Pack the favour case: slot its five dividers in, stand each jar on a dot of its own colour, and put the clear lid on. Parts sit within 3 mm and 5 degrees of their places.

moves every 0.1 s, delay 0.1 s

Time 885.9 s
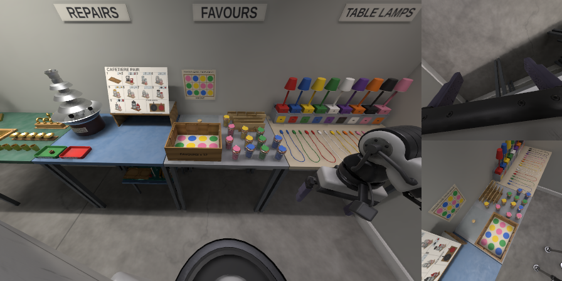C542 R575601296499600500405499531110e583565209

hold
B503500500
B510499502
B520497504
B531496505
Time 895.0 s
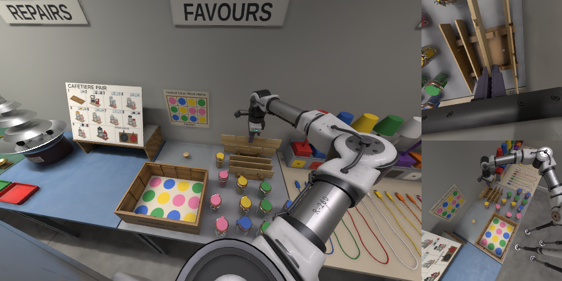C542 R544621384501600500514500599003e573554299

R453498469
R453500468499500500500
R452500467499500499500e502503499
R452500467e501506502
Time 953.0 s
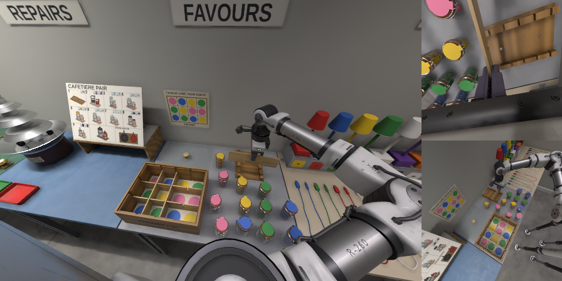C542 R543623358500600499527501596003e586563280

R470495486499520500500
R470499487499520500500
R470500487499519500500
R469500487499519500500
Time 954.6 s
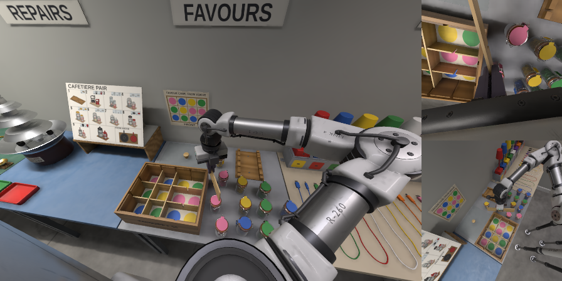C542 R494620337499600494598502521003e573551298

R469500486499520499500e483495520
R467500485498519499500e482500522
R464503484499516499500e480509527
R463505484499512500500e477508527
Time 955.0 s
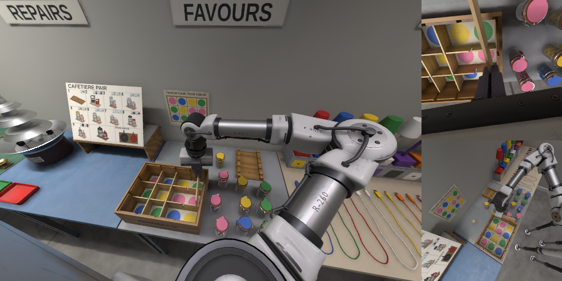C542 R481620331499600492600501494003e566551307

R468506486500507500500e477502523
R476505489
R487504494
R495502498
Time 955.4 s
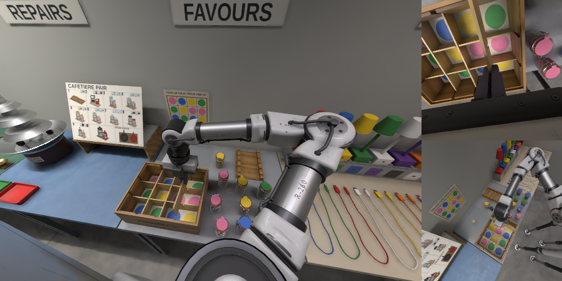C542 R469623325499600492599500486003e558552314

hold
hold
R501502501499500500500
R501504501
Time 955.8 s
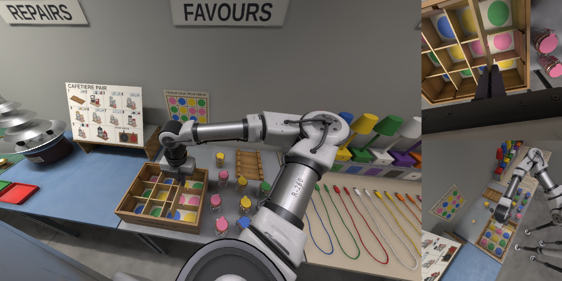C542 R469623325498600492599500486003e558552314

R501507501
R500508501
R500507501501500500500
R500506501502500499500
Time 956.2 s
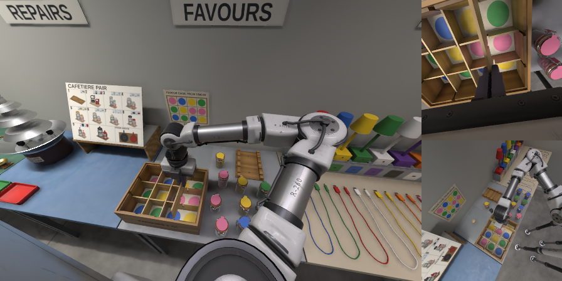C542 R469626326499600491599500486003e558554315

R500505500503500499500
R500505500504500500500
R500507500504500500500
R500510500
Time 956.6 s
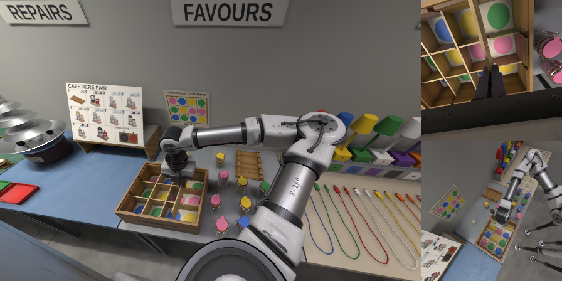C542 R469628326499600496599500486003e558553315

R500515500502500499500
R500520500
R500524500
R500527500
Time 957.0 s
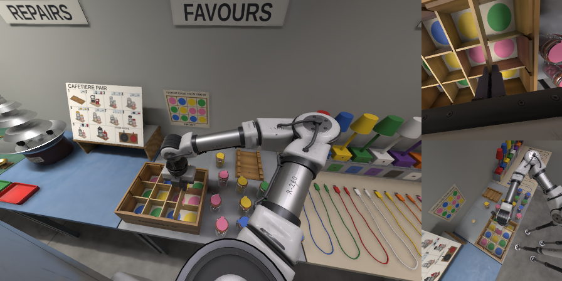C542 R469636325500600498599500486003e557555317

R500528500
R500528500
R500525500
R500522500
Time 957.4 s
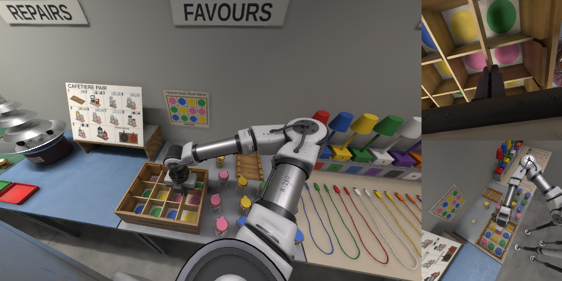C542 R469647325500600498599500486003e555561320

R500516500
R500511500
R500505500
hold
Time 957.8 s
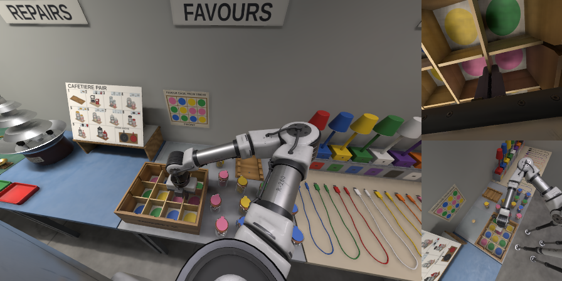C542 R469652325500600498599500486003e555564321

hold
R500501500499500500525
hold
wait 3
R500500500
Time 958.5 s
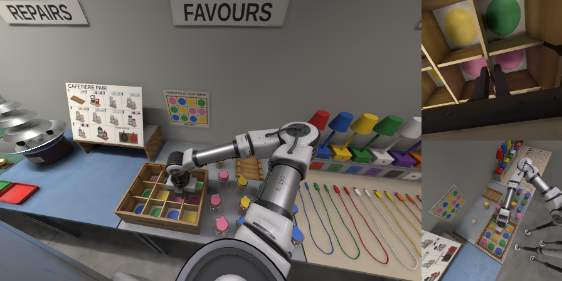C542 R469652325500600498599500486025e554564321

R500498500
R500491500
R500481500
R500470500
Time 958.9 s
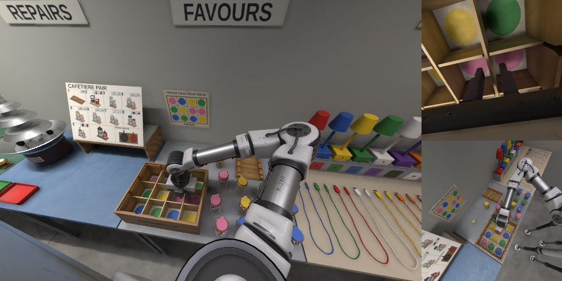C542 R469650325500600497599500486028e555562320

R500463500
R500461500
R500464500
R500471500
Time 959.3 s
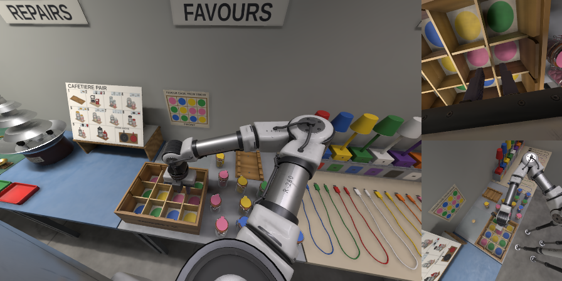C542 R469635325500600498599500486028e557554316

R500480500
R500489500
hold
hold
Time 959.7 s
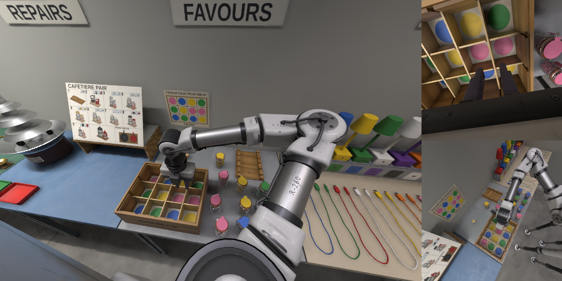C542 R469628325500600497599500486028e557551315

hold
hold
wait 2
B496504500
B490511500
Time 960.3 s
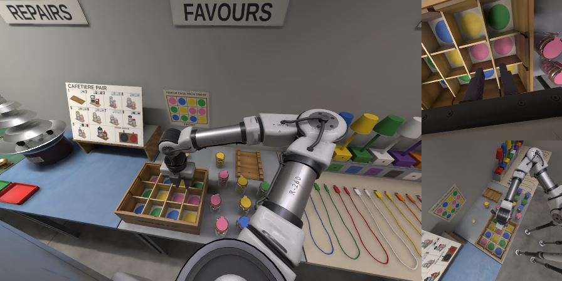C542 R469628325500600497599500486028e557551315

B481520500
B474528500
B467534500
B464539500
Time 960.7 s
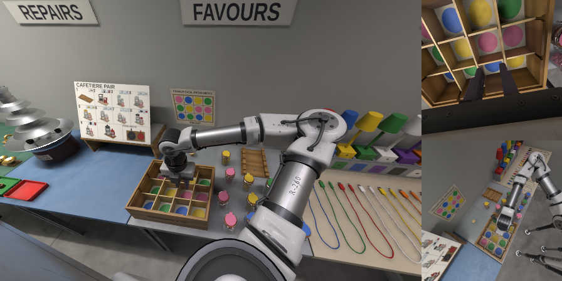C542 R469628325500600497599500486028e557551315

B461541500
B462541500
B464538500
B468534500
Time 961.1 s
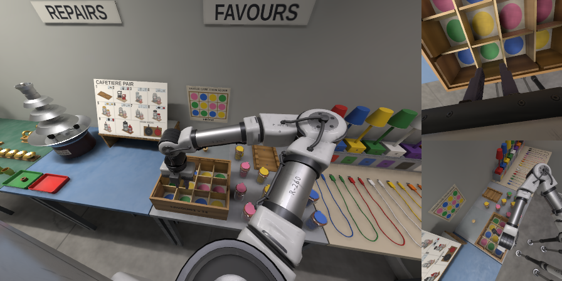C542 R469628325500600497599500486028e557551315

B474528500
B481520500
B490511500
hold
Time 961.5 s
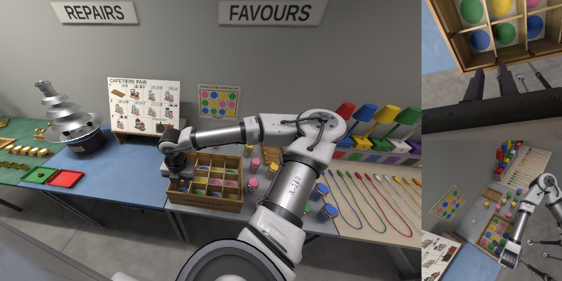C542 R469628325500600497599499486028e557551315

hold
hold
hold
hold
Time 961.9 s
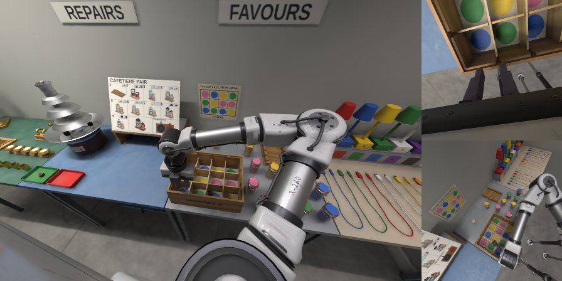C542 R469628325500600497599500486028e557551315

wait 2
R508500499500500500503
R518501498500500500506
R531501496
R539502495500500500512
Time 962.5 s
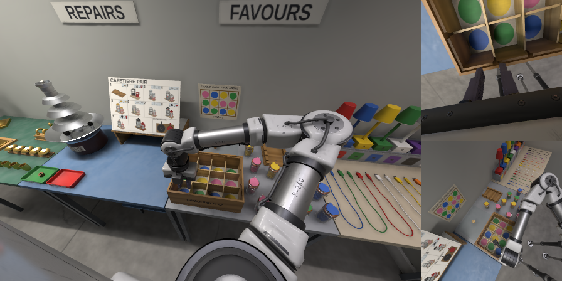C542 R473628325500600497599500486028e563551310

R548502495
R553502494501500500505
R556502494
R557502493500500500506
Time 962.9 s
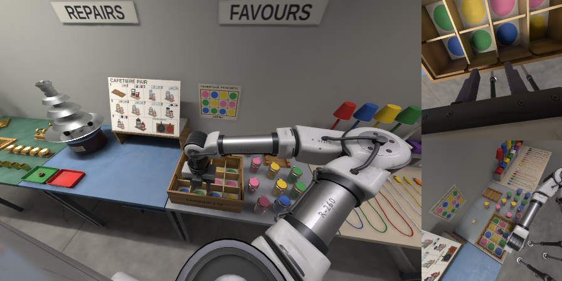C542 R493629323499600498599500486045e578553290

R557502493
R556502493500500499505
R556503494e519510440
R556503494501500500505
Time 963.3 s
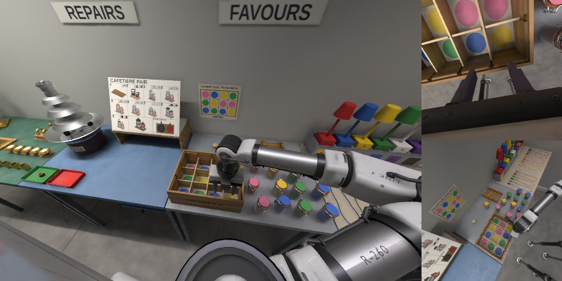C542 R515630320499600499599501486056e588555265

R556503493
R555502493500500500503
R552505494500500499500
R546508495
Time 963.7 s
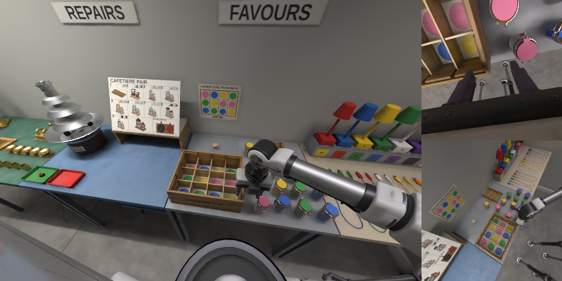C542 R537631318498600499599501486064e591559243

R536510496
R526509497
R514506499
hold
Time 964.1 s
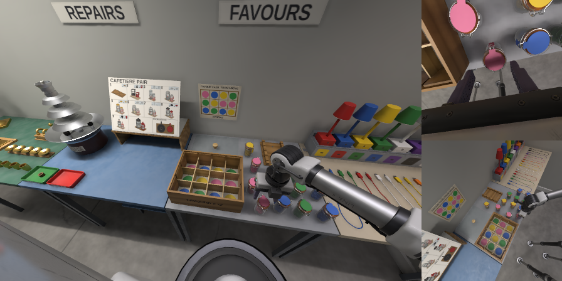C542 R551635316499600500599501486064e591562236

hold
hold
R498507500500501500500
R498514500
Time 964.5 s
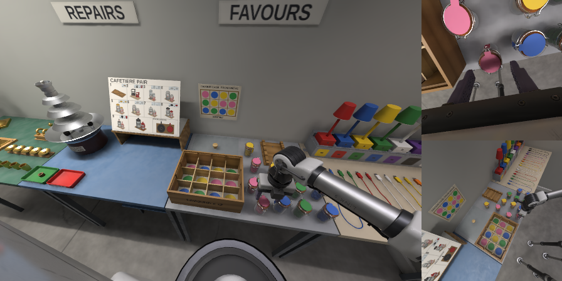C542 R551636316499600500599501485064e591562236

R498521501500501500500
R498523501
R498521501
R499516500
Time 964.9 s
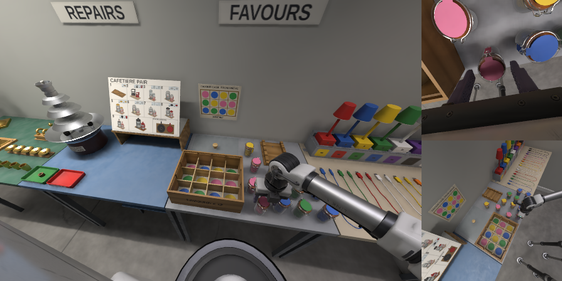C542 R550644317499600499599501485064e592566238

R500509500
hold
hold
R500500500500500500475
hold
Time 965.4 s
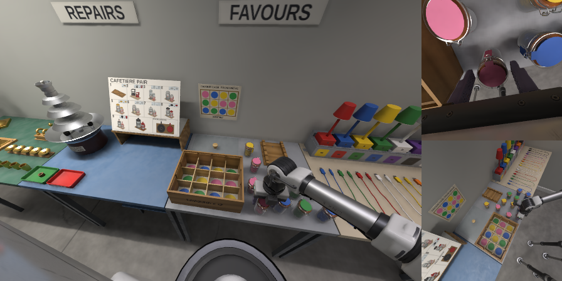C542 R550647317499600500599501485064e592567239

hold
hold
hold
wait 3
R500489500
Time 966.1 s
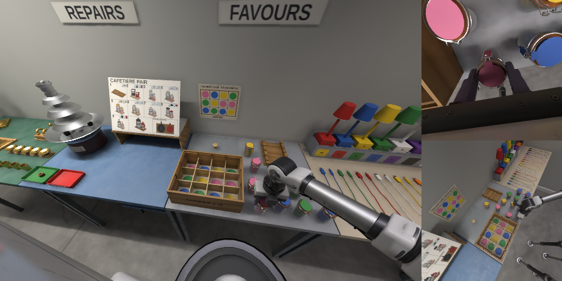C542 R550647317499600500599501485049e592567239

R500477500
R500463500
R499454500
R497447502500501500500e495478495
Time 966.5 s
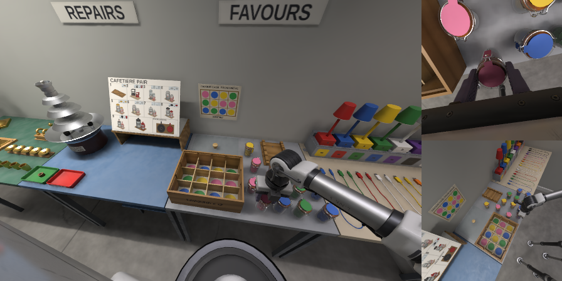C542 R550634317499600500599501485049e590560236

R492446506500503500500e494477505
R479455515500506500500
R466467523500510500500
R457482530500512500500e498489554
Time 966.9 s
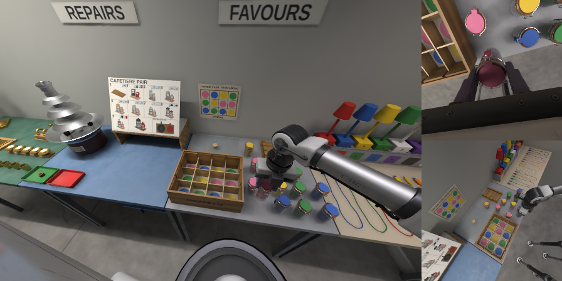C542 R543616322499600500597500477049e588551244

R454493532500514500500e498500561
R451499533500514501500e493500564
R451500533500515501500e487495562
R451500534501515500500e485504563
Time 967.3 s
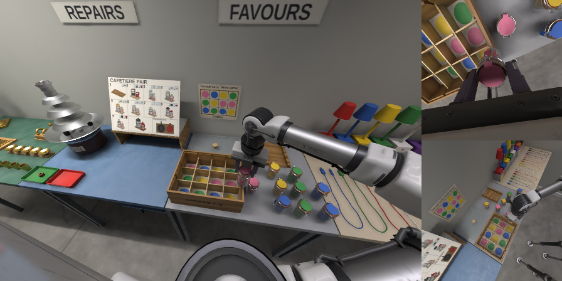C542 R524614335499600499591500458049e586549268

R452500533501515500500e481507562
R452501533500515500500
R452500533500515500500
R451500533501515500500e466495551
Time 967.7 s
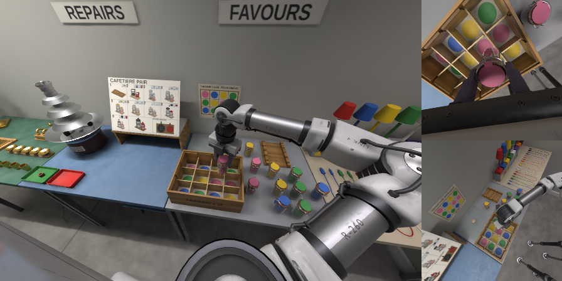C542 R504614348500600499580499440049e576549293

R451499533501514501500e467510550
R452500533501514501500e465513548
R453500533500514500500e461506543
R455501531500512500500e460501537
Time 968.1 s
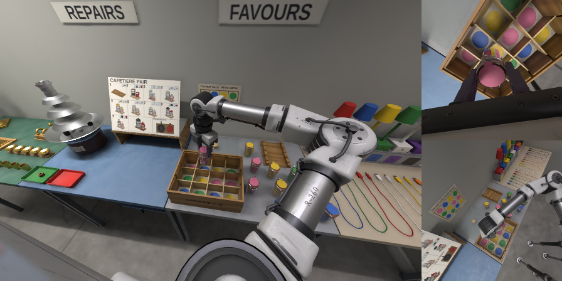C542 R485614361499600499567500426049e561552312

R459503527501509500500
R468505522501506500500
R478505516
R489503509
